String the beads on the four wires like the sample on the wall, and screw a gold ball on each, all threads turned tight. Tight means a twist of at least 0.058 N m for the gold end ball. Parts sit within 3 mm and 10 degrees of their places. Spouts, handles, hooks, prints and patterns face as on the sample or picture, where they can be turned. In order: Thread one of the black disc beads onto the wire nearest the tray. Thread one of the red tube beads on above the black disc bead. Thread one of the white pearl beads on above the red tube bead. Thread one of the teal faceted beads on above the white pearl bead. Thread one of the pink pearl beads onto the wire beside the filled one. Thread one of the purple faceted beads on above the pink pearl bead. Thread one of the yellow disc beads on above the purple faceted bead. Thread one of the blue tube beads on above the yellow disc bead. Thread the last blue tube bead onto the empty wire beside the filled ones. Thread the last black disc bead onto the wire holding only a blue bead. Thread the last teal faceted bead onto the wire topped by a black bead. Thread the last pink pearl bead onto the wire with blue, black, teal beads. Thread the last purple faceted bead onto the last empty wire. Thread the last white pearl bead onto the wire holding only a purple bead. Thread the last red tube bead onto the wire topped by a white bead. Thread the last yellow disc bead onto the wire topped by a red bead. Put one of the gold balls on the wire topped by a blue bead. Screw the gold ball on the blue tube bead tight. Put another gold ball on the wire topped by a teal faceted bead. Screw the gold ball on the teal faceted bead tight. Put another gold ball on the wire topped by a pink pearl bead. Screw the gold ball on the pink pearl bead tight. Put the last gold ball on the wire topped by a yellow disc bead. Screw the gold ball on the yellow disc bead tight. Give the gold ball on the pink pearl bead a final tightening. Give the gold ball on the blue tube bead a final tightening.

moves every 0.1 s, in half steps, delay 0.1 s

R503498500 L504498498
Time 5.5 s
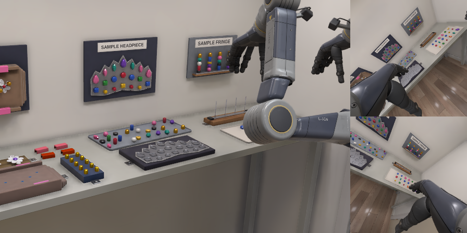C518 R626579615500600500459500591096t515488623i521606624m504606625r487607622l472604602e651594558 L558570567500600500540500409096t515512623i521394624m504394625r487393622l472396602e559582500

R503500500
L503500500
Re500500497 Le500502497
Re501498496 Le498500496
hold
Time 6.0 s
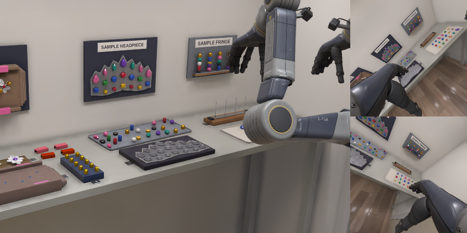C518 R626579615500600500459500591096t515488623i521606624m504606625r487607622l472604602e651594558 L558570567501600500540500408096t515512623i521394624m504394625r487393622l472396602e559582500

Re502500494 Le500500494
Re502500494 Le501498493
R504500498e502498494 Le499496492
Re504498493 Le498498493
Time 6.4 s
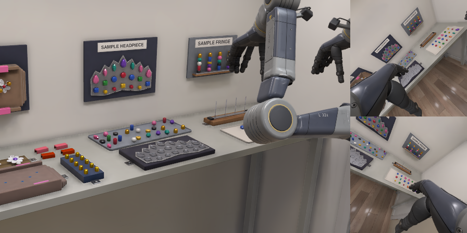C518 R626579615500600500459500591096t515488623i521606624m504606625r487607622l472604602e651593557 L558570567501600500540500408096t515512623i521394624m504394625r487393622l472396602e559581499

Re505496491 Le501498493
Re506498492 Le502500491
Re508496494 Le505498491
Re509494492 Le505498491
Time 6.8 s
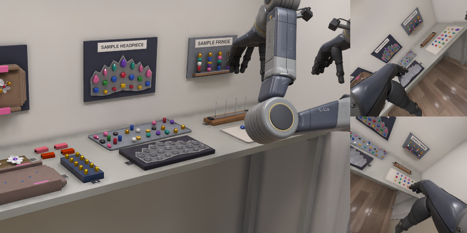C518 R626579615500600500459500591096t515488623i521606624m504606625r487607622l472604602e652593555 L558570567501600500540500408096t515512623i521394624m504394625r487393622l472396602e559580497

Re511494491 Le506498490
Re511494491 Le508498491
Re512494492 Le508498491
Re512494492 Le511498491
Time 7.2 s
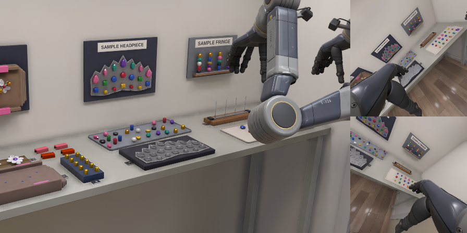C518 R626579615500600500459500591096t515488623i521606624m504606625r487607622l472604602e654591553 L558570567501600500540500409096t515512623i521394624m504394625r487393622l472396602e560579496

Re514492493 Le511496491
Re514492493 Le512496492
Re515492492 Le512496492
Re516492493 Le514498493
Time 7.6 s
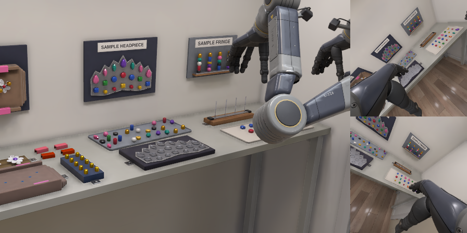C518 R626579615500600500459500591096t515488623i521606624m504606625r487607622l472604602e657589552 L558570567501600500540500408096t515512623i521394624m504394625r487393622l472396602e562578494

Re516490493 Le516496493
Re515490494 L503498497e515496492
Re514492496 Le514496493
Re511492496 Le511498496
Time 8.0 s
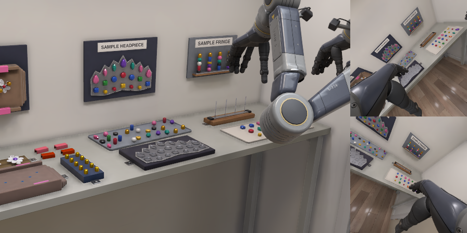C518 R626579615500600500459500591096t515488623i521606624m504606625r487607622l472604602e661587550 L558570567501600500540500408096t515512623i521394624m504394625r487393622l472396602e566577492

R501496498e510492498 L503496500e510496498
Re507494498 Le508496496
Re507494498 Le507498498
hold
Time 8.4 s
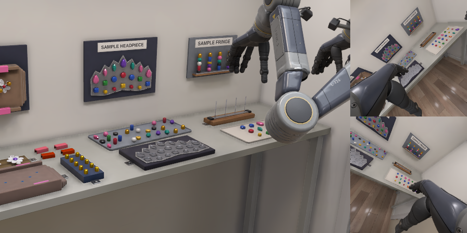C518 R625579615500600500459500591096t515488623i521606624m504606625r487607622l472604602e663586549 L558570567501600500540500408096t515512623i521394624m504394625r487393622l472396602e568576491

hold
R504498498
hold
hold
hold
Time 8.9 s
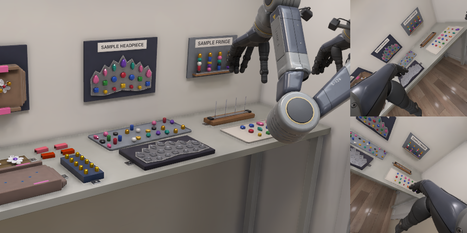C518 R626579615500600500459500591096t515488623i521606624m504606625r487607622l472604602e664586549 L558570567501600500540500408096t515512623i521394624m504394625r487393622l472396602e568576491

B503503501
B509507502
B516512504
B521518505
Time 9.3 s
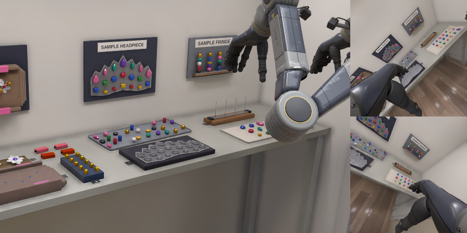C518 R623578616500600500459500591096t515488623i521606624m504606625r487607622l472604602e662586550 L555570567500600500541500409096t515512623i521394624m504394625r487393622l472396602e566576492

B527523506
B532527508
B537531510
B541534510
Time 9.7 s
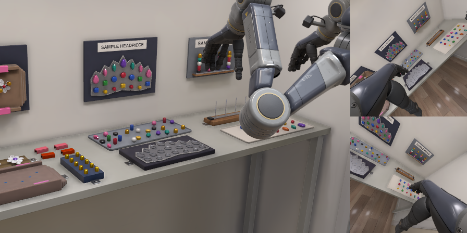C518 R605579622500600500457500590096t515488623i521606624m504606625r487607622l472604602e648586556 L539570572501600500543500410096t515512623i521394624m504394625r487393622l472396602e554576496

B545537511
B548540512
B550542512
B552543513
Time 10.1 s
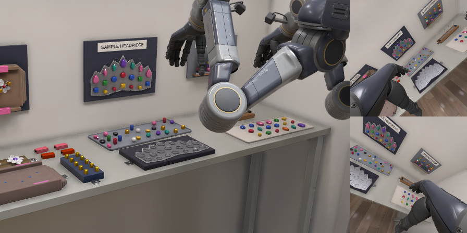C518 R578579631500600500454500589096t515488623i521606624m504606625r487607622l472604602e624586566 L513570579501600500546500411096t515512623i521394624m504394625r487393622l472396602e532576503

B553544513
B553544513
B552544513
B551543513
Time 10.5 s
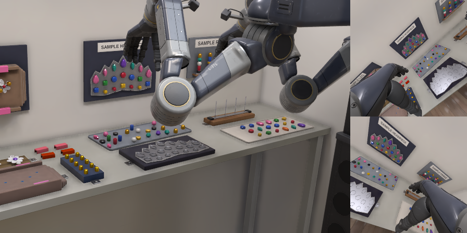C518 R546579640500600500450500587096t515488623i521606624m504606625r487607622l472604602e594586577 L483570585501600500549499413096t515512623i521394624m504394625r487393622l472396602e505576510

B549541512
B547539511
B543536511
B539533510
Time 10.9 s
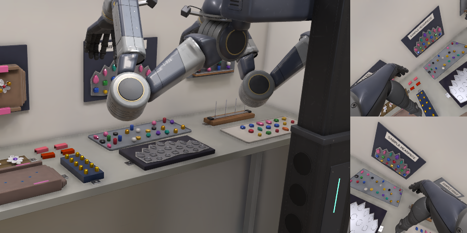C518 R516579647501600500447500585096t515488623i521606624m504606625r487607622l472604602e567586586 L456570590501600500553500415096t515512623i521394624m504394625r487393622l472396602e480576516

B535529509
B530525507
B525521506
B519516505
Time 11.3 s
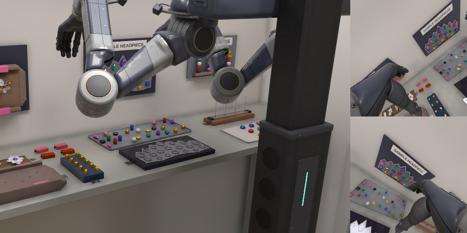C518 R496579651501600500445500583096t515488623i521606624m504606625r487607622l472604602e546586592 L437570592501600500555499416096t515512623i521394624m504394625r487393622l472396602e462576519

B513510503
B506505502
hold
hold
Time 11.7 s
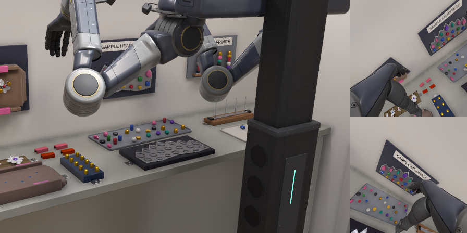C518 R489579652501600500444500583096t515488623i521606624m504606625r487607622l472604602e538586594 L431570593501600500556499417096t515512623i521394624m504394625r487393622l472396602e455576520

hold
hold
hold
Rm500499500
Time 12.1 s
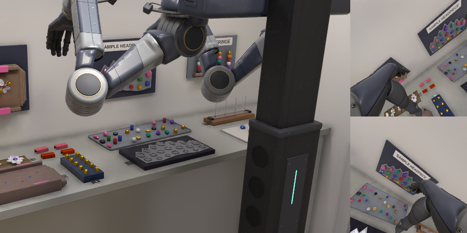C518 R490579652500600500444500583096t515488623i521606624m504606625r487607622l472604602e539586594 L431570593501600500556500417096t515512623i521394624m504394625r487393622l472396602e455576520

Ri498500500m500485500r500492501l500499501
Ri496500500m500453485r500462496l502480507
Ri495500500m501444465r502437471l505448499
Rm502456453r502445450l507437472
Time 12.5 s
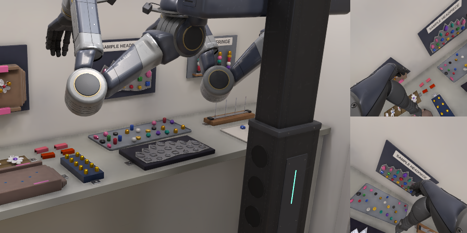C518 R490579652500600500444500583087t515488623i518605624m504574620r487583622l473593607e538586594 L431570593501600500556500417096t515512623i521394624m504394625r487393622l472396602e455576520

Ri498500500m502481463r502471450l505457452
Rr501494471
Rl500500480
Rr501501497
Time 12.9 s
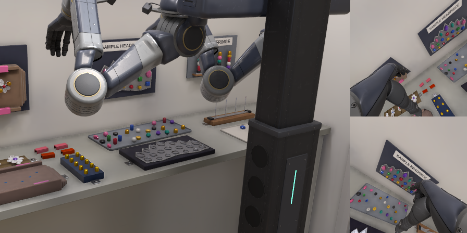C518 R490579652500600500444500583072t515488623i516605624m506544575r490540568l478539563e538586594 L431570593501600500556500417096t515512623i521394624m504394625r487393622l472396602e455576520

R505498491500498500500t500508501i499492501m500500499l501500498
R508496478500494500500t500512501i499489501e508492472
R506502468502488501500t500513501i500488501e515494463 L504498498
R498516465502482501500t500511498i500487492e522512474
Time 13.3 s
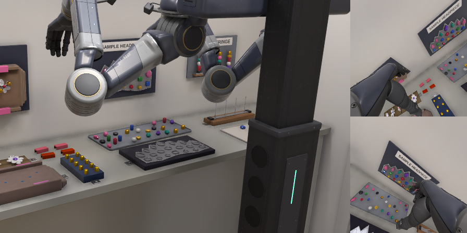C518 R490578649500600500441500581058t515497624i515596625m506544574r491540566l479539560e539585591 L431570593501600500556500417096t515512623i521394624m504394625r487393622l472396602e455576520

R489530470502478501500t500511492i500487487e523524488
R483536480502478501500t501514483i501487483e522526495
R480540486502478501500i501490489
R479542490500480503500t501510489i502490495
